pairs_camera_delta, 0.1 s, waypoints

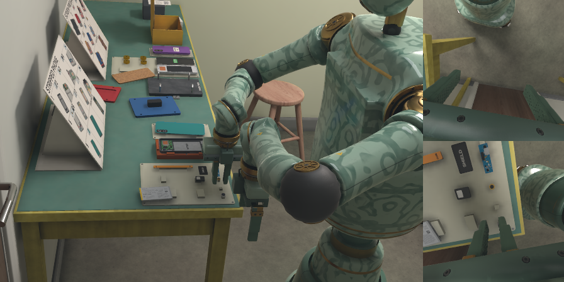R 23 103 1423, -11 85 52, 98 1 18, 19. L 83 173 1179, -9 86 50, 11 51 -85, 110. Base. Camera 859, 9 -86 -51

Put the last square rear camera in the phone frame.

R: position x=+11 y=+22 z=-2 rotation rx=-0.4 ry=+0.3 rz=-0.6 | L: position x=+0 y=+0 z=+0 rotation rx=+0.3 ry=+0.0 rz=+0.1 | base forward=+0 left=+0 turn_left=+0.0
